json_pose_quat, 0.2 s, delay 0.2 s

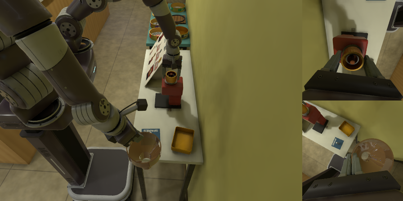R 359 -238 351, 36 27 -90, 58 -81 -1, 6. L 491 238 202, 0 1 -100, -99 15 1, 68. Base. Camera 428 -558 862, -4 68 -73, 100 4 -3
{"right": {"position": [0.359, -0.238, 0.351], "rotation": [0.074, -0.927, -0.297, -0.216], "gripper": 0.006}, "left": {"position": [0.491, 0.238, 0.202], "rotation": [0.000, -0.651, 0.759, 0.004], "gripper": 0.068}, "base": [0.000, 0.000, 0.000]}

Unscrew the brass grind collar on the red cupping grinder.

{"right": {"gripper": 0.000}, "left": {"position": [0.491, 0.239, 0.203], "rotation": [-0.002, -0.262, 0.965, 0.001]}}
